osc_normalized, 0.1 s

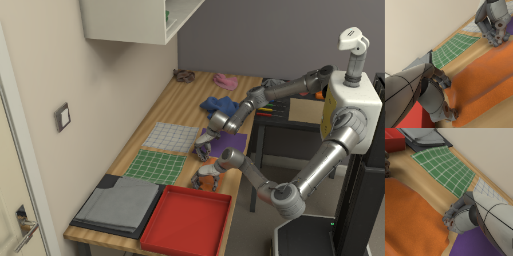R 668 -3 18, -24 1 -97, 97 0 -24, 0, tips 19 53 131, 26 58 136, 6 45 130, -11 52 132. L 642 211 17, 4 -1 -100, -99 14 -4, 59, tips 12 -11 133, 25 -87 136, 6 -87 136, -12 -87 131. Base. Camera 493 1594 1195, 13 -84 -53, -99 -15 0

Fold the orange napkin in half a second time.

[0.000, 0.000, 0.000, 0.000, 0.000, 0.000, 1.00, 0.000, 0.000, 0.000, 0.000, 0.000, 0.000, 0.000, 0.000, 0.000, 0.000, 0.000, 0.000, 0.008, -0.003, -0.001, 0.000, 0.000, 0.000, -0.51, 0.000, 0.000, 0.000, 0.000, 0.000, 0.000, 0.000, 0.000, 0.000, 0.000, 0.000, 0.000, 0.000, 0.000, 0.000]
